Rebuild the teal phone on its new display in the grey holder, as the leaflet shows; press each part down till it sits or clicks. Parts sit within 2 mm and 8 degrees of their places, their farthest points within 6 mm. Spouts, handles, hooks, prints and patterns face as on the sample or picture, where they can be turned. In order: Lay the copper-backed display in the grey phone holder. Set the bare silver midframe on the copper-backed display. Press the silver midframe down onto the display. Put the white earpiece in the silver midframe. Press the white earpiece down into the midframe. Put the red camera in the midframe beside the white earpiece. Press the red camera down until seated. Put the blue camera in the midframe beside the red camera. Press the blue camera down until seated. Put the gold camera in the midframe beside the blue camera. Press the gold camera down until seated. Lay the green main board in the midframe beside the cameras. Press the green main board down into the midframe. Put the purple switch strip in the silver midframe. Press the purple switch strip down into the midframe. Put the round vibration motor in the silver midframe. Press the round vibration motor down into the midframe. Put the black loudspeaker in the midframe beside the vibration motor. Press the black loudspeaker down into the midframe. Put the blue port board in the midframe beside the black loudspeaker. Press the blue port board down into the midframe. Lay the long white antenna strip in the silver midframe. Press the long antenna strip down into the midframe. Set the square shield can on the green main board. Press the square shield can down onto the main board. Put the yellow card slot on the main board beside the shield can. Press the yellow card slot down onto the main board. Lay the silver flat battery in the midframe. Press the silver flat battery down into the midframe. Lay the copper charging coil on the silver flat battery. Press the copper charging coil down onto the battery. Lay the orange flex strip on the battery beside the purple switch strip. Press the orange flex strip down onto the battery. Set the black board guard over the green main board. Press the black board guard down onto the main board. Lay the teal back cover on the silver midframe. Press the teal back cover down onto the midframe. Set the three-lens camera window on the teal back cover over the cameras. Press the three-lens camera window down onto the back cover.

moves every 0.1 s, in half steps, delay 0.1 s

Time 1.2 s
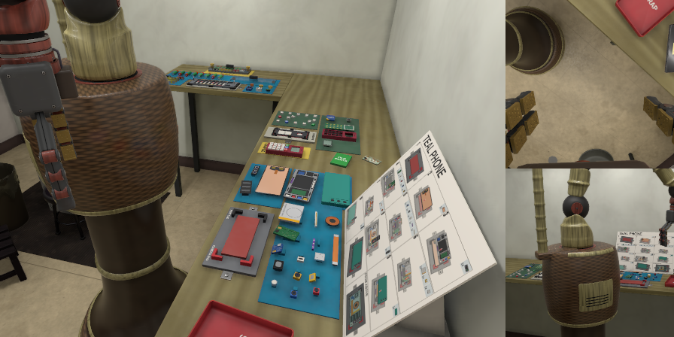C531 R430566355500600500548500412132e414421426

R499496503
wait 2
Re501508502
Re501512506
Re500514509
Re498514510
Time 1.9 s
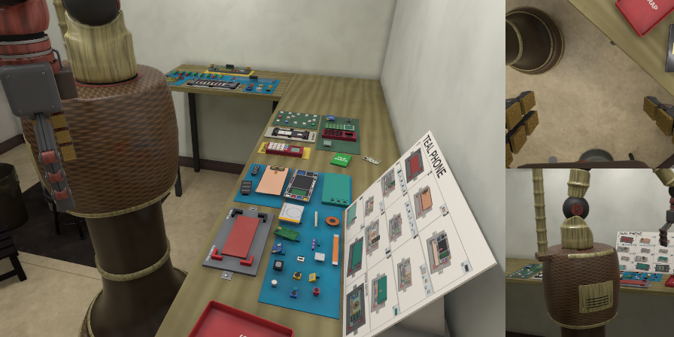C531 R430566355500600500548500412132e414422427

Re499518512
R501494502e498520514
Re497522517
Re497524517
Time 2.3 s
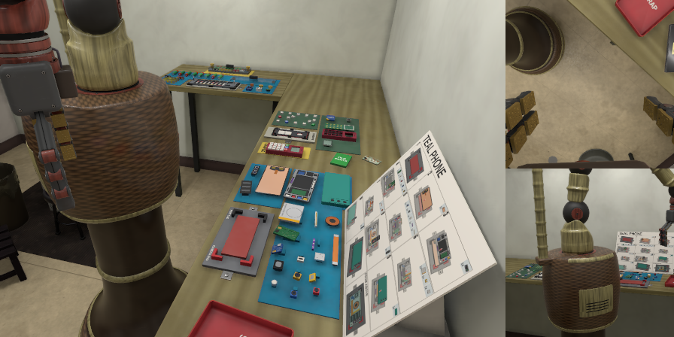C531 R430565355500600500548500412132e413425430

Re496526515
Re498526514
Re498526514
Re498526514
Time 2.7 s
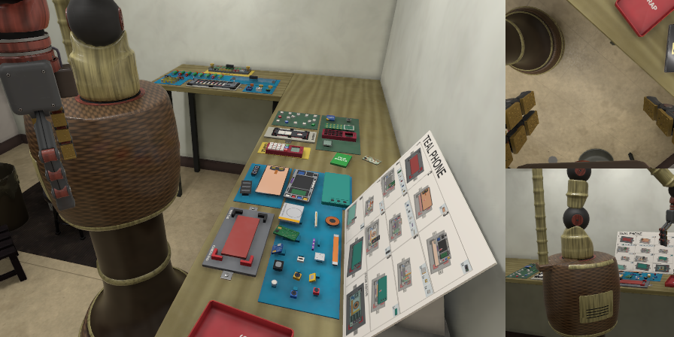C531 R430565355500600500548500412132e412430434

Re498526514
Re497526512
Re497526512
Re497526512
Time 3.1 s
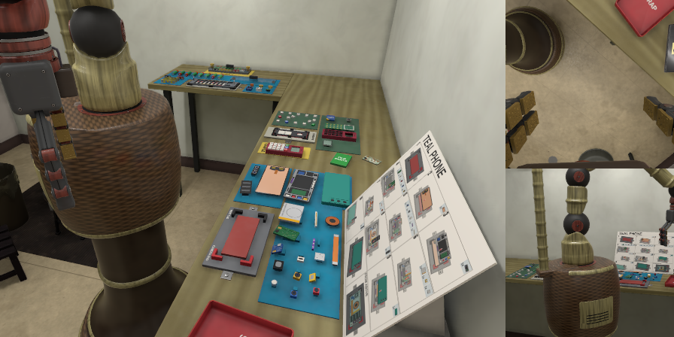C531 R430565354500600500548500412132e412434438

Re497526512
Re497526512
Re497526512
Re499526512
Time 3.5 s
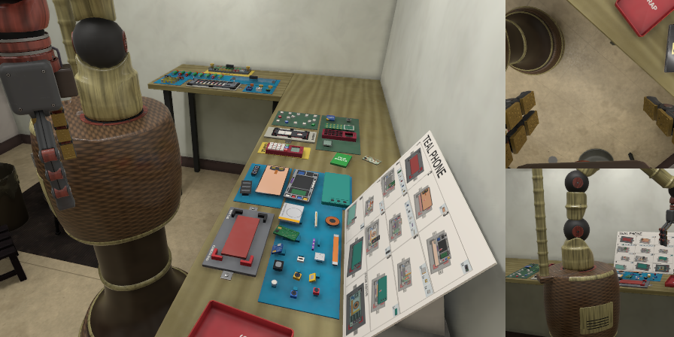C531 R430565354500600500548500412132e411439441

R501498502e498526510
Re498524510
Re498524510
Re498524510
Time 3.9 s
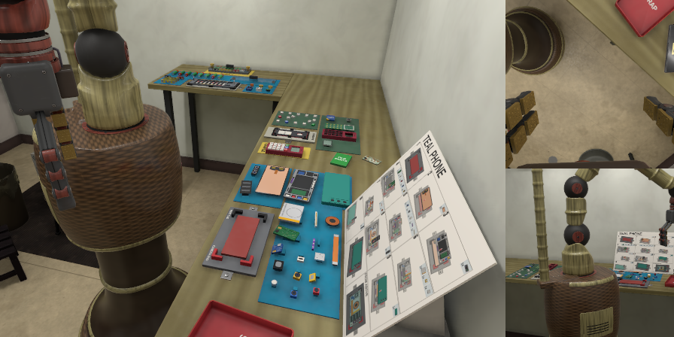C531 R431565354500600500548500412132e410444444

Re498524510
R499498503e497524508
Re497524508
Re497524508
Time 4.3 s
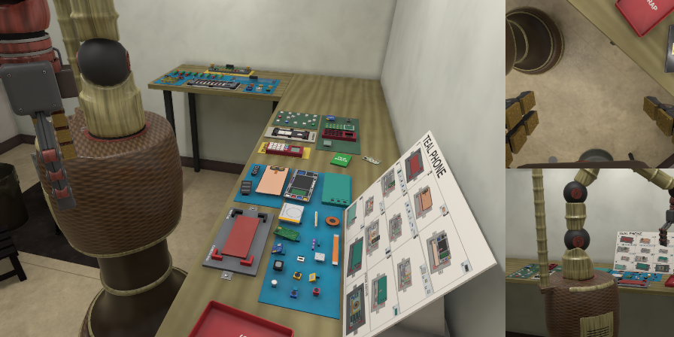C531 R431565355499600500548500412132e410449446

Re499524507
Re499524507
Re499524507
R500500504e499524507
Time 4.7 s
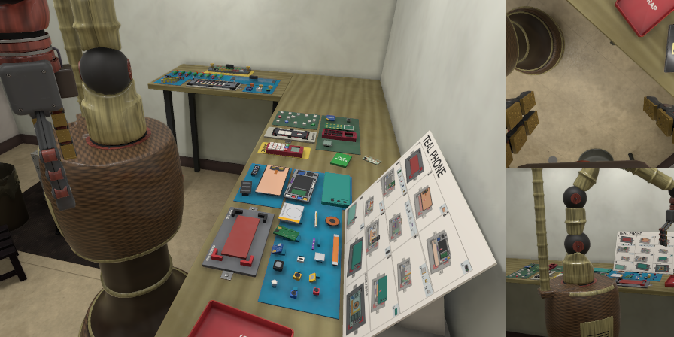C531 R431565354500600500548500412132e409454448

Re499518503
Re500510500
hold
hold
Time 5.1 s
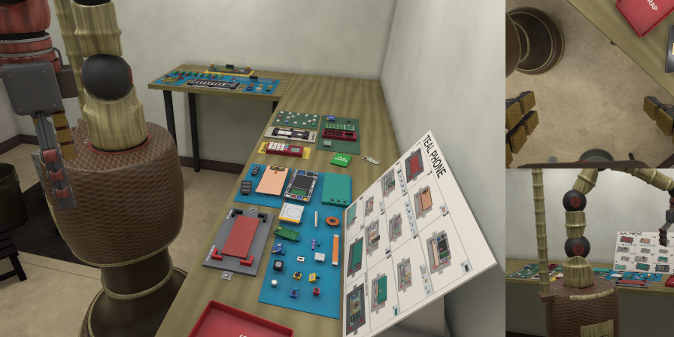C531 R431565355499600500548500412132e409457450

R516510525500496500460
R535522552500490500460
R554534576500486500460
R560536586500484500500
R563540592500484500460
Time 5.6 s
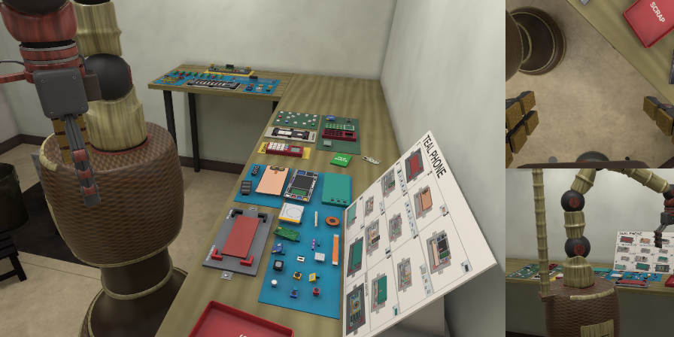C531 R436570363499600500553500415130e410456454

R562540590502484499460
R562540590501484497463
R562540590501482497500
R562540590501482497500
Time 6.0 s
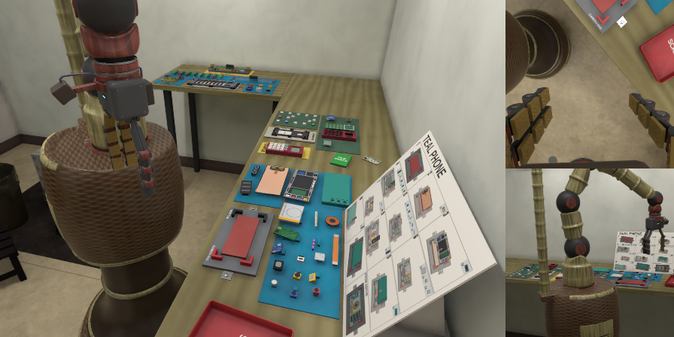C531 R449578381499600499562500421098e410456462

R562540590502484499500
R562540590502484499500
R562540590502482499500
R561540588503482496500
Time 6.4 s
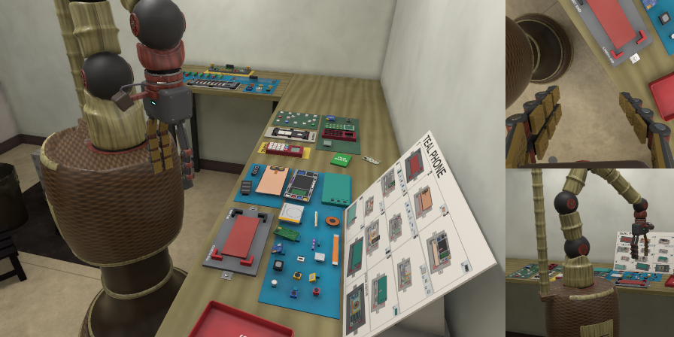C531 R462587398499600499571500429080e412456467

R561542588503484496500
R561540588501484497500
R562540590502484499500
R562540590502482499500
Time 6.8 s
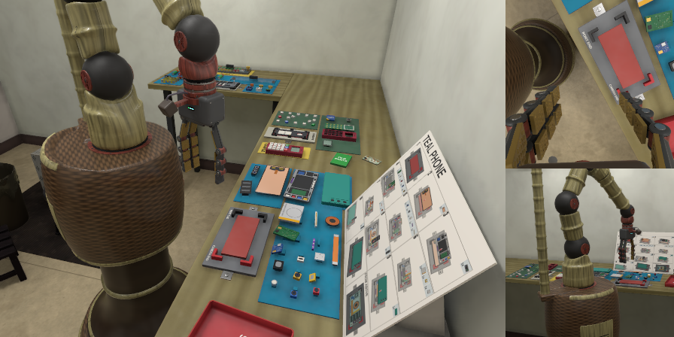C531 R475595416499600499578500438080e415458468

R562540590504482498500
R562540590503482496500
R561540588503484496500
R561540588501484497500
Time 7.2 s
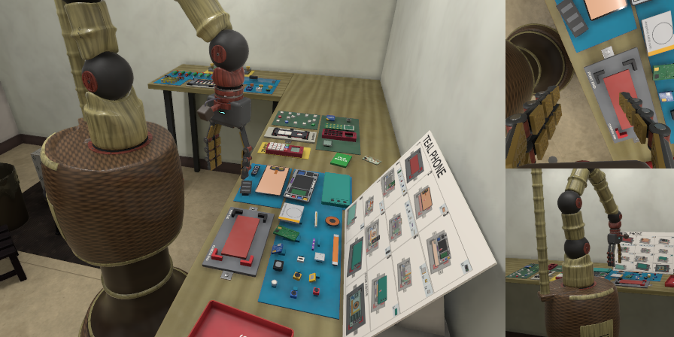C531 R488604434499600499585501448080e424460468

R564540589502484499500
R564538589504482498500
R564540589504482498500
R561540588503484496500
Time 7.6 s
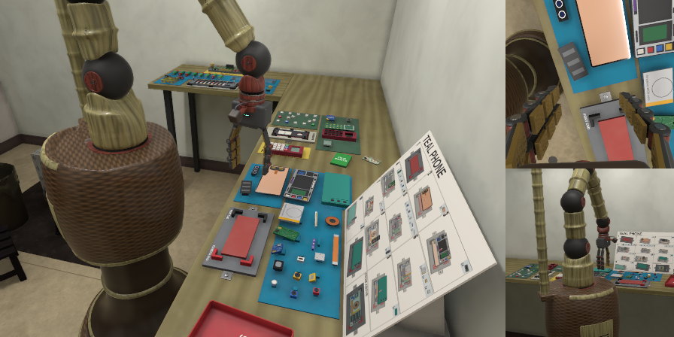C531 R501612452498600499591501458080e436464470

R561540588501484497500
R555538580501486497500
R548538570502486499500
R538536553504488498500
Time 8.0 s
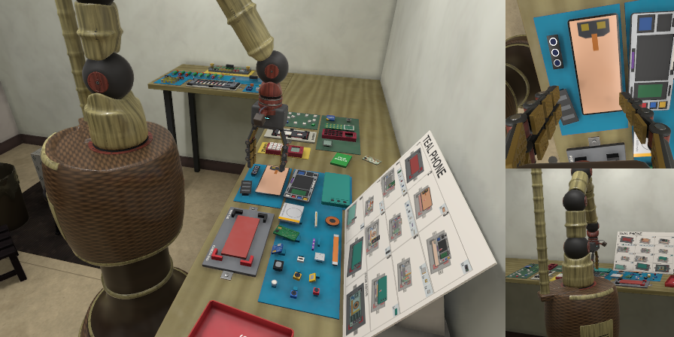C531 R513621469499600499595501468080e449470475

R528534536504490498500
R513520518
R503506505
hold
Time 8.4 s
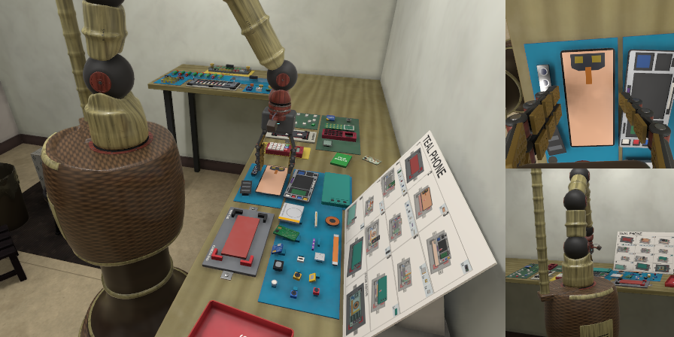C531 R519628477498600500597502475080e457475478

hold
hold
hold
hold
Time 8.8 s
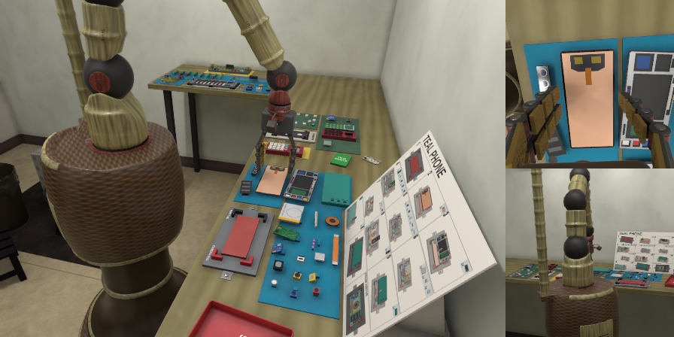C531 R519628477499600501597501474080e457475478

R498496501
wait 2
R497504508499500498500
R498512514
R498512514499498498500
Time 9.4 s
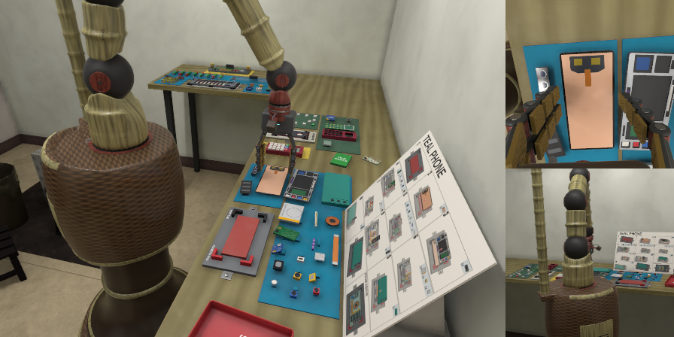C531 R519629478500600500597500474080e457475478

hold
hold
R497496499
hold
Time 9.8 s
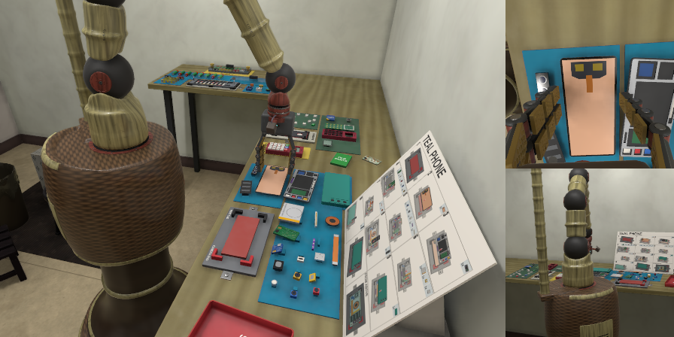C531 R519630479500600500597500475080e458476479

R498500501
R498506501
R497512499
R497514499
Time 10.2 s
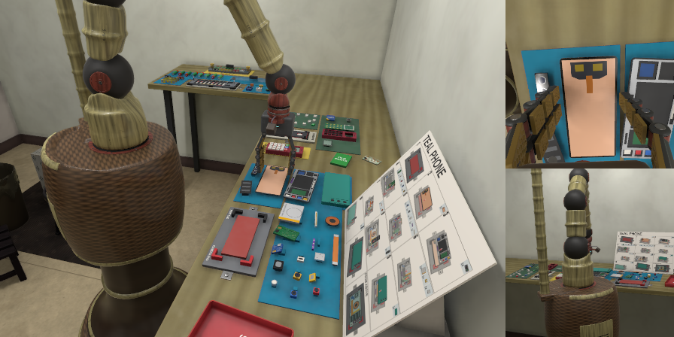C531 R519631479500600500597500475080e458476479

R497512499
R498512501
R498508501
R498504501
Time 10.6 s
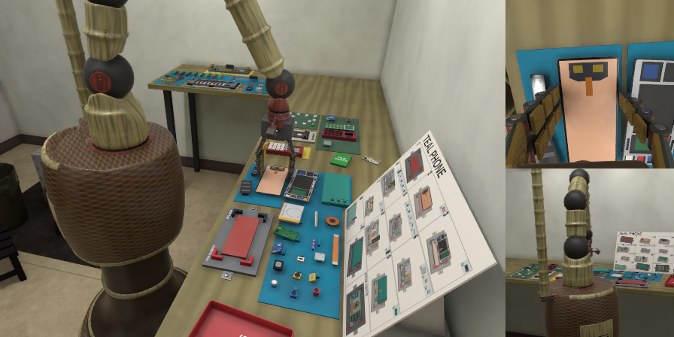C531 R519635479500600500597500475080e460478479

hold
hold
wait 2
R496496500499500498493
hold
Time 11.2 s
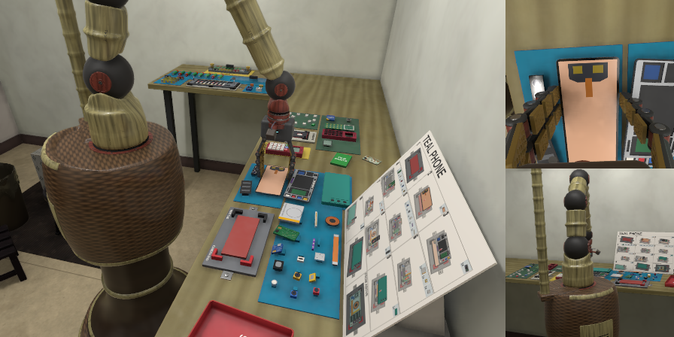C531 R519635479500600500597500475080e461478479

hold
hold
hold
hold
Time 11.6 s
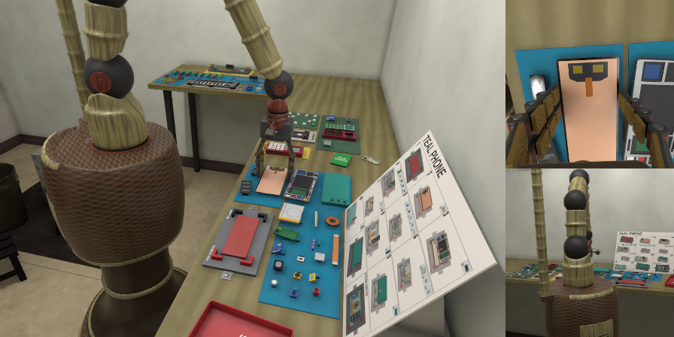C531 R519635479501600500597499475077e460478479

R500494500
R499476498
R496456491
R485446463
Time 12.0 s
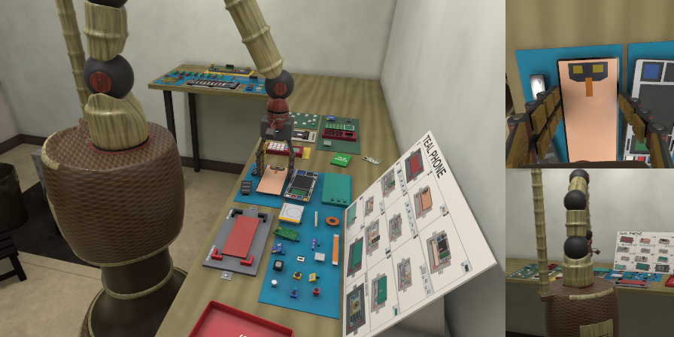C531 R519634479501600500597499475077e460477479

R473454433
R466472408
R461488394
R459498389
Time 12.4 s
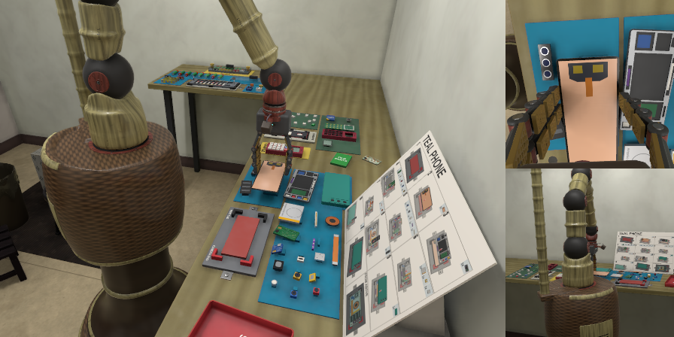C531 R515625468501600501597499475077e452472474

R459498389496500502500
R459498389
R457498390496498502500
R457498390
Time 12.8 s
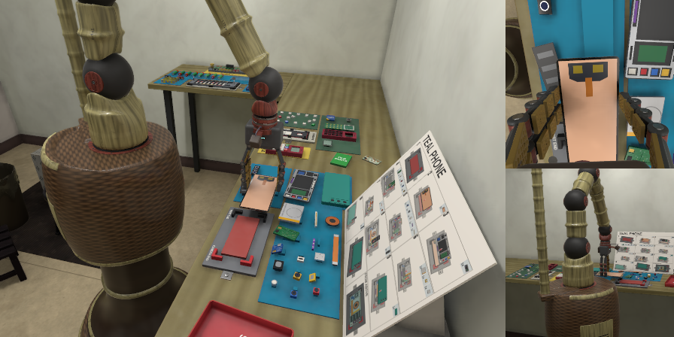C531 R508625448501600501597499476077e448471464

R458500392
R461506399
R465514412
R477526436
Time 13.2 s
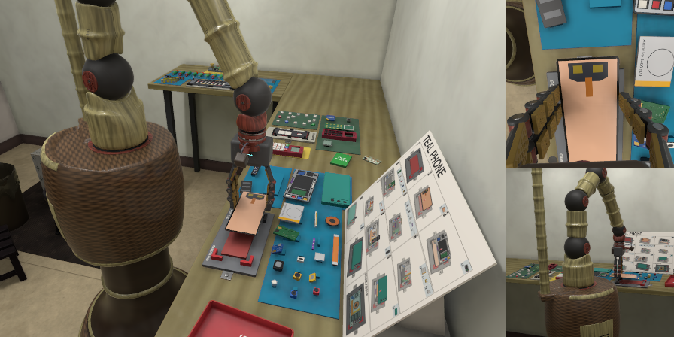C531 R500626424501600501597500476077e445472454

R484534461
R492526484
hold
R498498501
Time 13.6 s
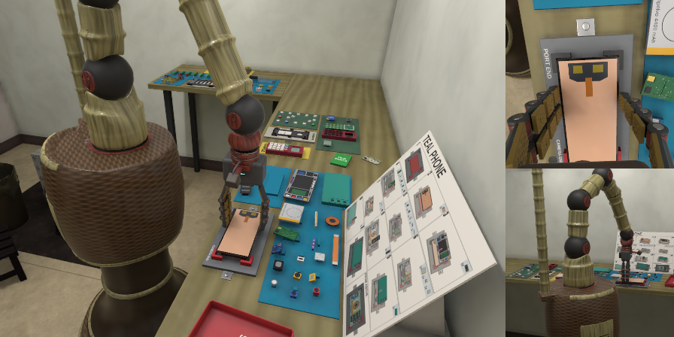C531 R496632414500600500597500476077e447476448

hold
hold
hold
R497500499502498499490
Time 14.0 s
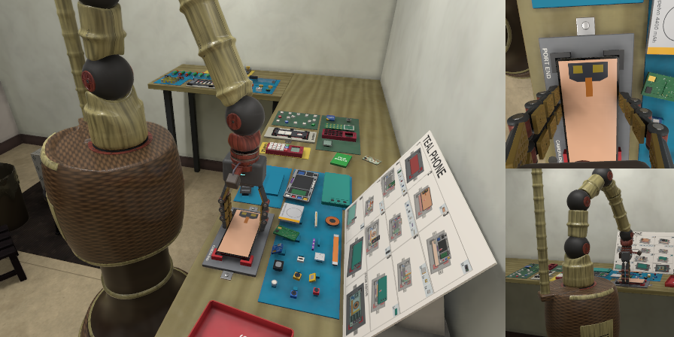C531 R496632415500600499597500476077e448476448

R497504499504498498500
R497508499
R497512499502500499500
R498514501
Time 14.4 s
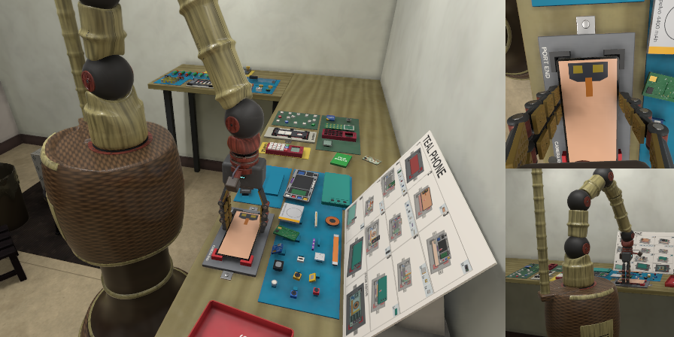C531 R496633414501600501597500477077e448476447

R498514501
R498520501
R498524501
R499518498
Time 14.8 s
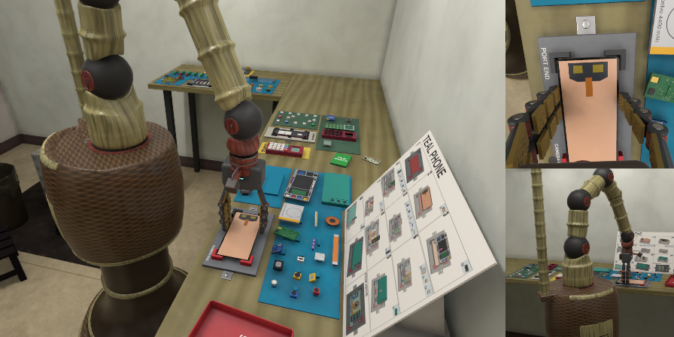C531 R496634414501600501597499477076e449477446

R499512498
hold
R500510500
hold
